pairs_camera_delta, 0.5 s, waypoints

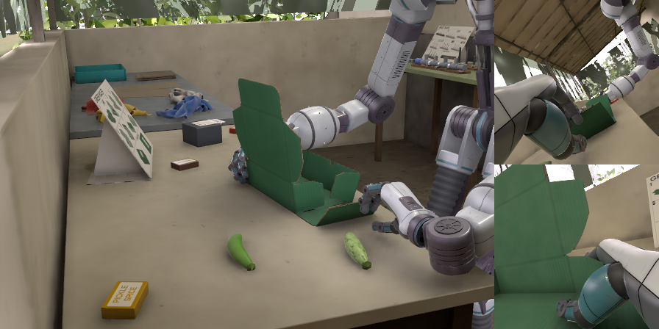R 26 40 1610, 13 75 -65, -86 -24 -45, 47, tips 38 30 152, 30 100 155, 6 94 155. L 288 115 1226, -32 35 88, 26 93 -27, 21, tips 21 -37 154, 30 -79 155, 6 -78 154. Base. Camera 1285, -3 -96 -28

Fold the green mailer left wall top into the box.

R: position x=+2 y=+13 z=+0 rotation rx=+0.4 ry=-0.1 rz=+1.2 grip=+7 thumb thumb_x=-17 thumb_y=-8 thumb_z=+2 index index_x=+0 index_y=+0 index_z=+0 middle middle_x=+0 middle_y=+0 middle_z=+0 | L: position x=-20 y=-1 z=+45 rotation rx=+0.0 ry=-0.5 rz=-0.1 thumb thumb_x=+0 thumb_y=+0 thumb_z=+0 index index_x=+0 index_y=-1 index_z=+1 middle middle_x=+0 middle_y=-1 middle_z=+0 | base forward=+0 left=+0 turn_left=+0.0
